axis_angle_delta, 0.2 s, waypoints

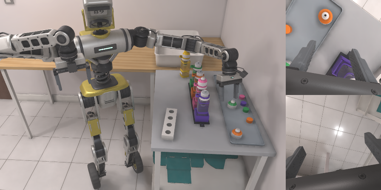R 348 -204 365, 0 0 -100, 0 100 0, 110. L 524 485 198, 30 -5 -95, -14 -99 0, 64. Base. Camera 1237 -276 903, -75 32 -58, 40 92 -2

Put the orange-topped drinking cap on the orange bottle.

right position: 0.0 0.0 0.0
left position: 3.5 0.9 -4.0; rotation: 0.03 -0.16 0.99 17.7
base: 0.0 0.0 0.0
